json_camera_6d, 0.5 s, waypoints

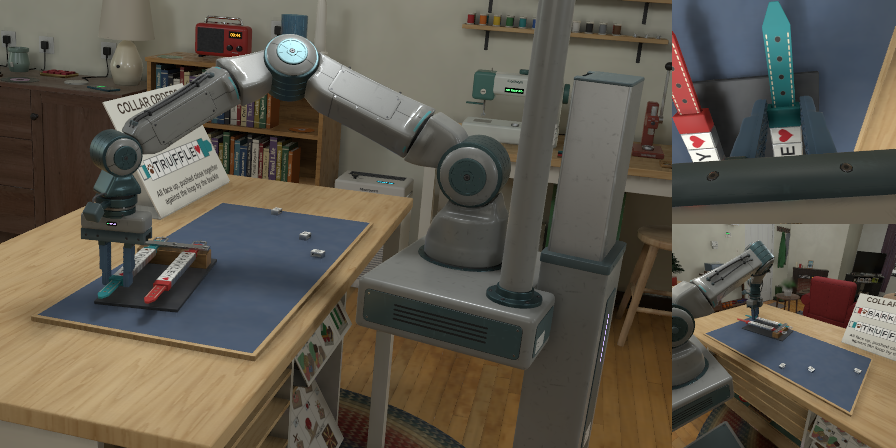R -382 95 1526, -6 96 29, -99 -9 9, 27. Camera 601, 6 -96 -28
{"arm": {"position": [-0.382, 0.095, 1.526], "rotation": [-0.114, 0.281, -0.953, -0.991, -0.094, 0.091], "gripper": 0.027}}

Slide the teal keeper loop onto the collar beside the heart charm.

{"arm": {"position": [-0.383, 0.093, 1.527], "rotation": [-0.117, 0.281, -0.953, -0.991, -0.095, 0.093], "gripper": 0.042}}
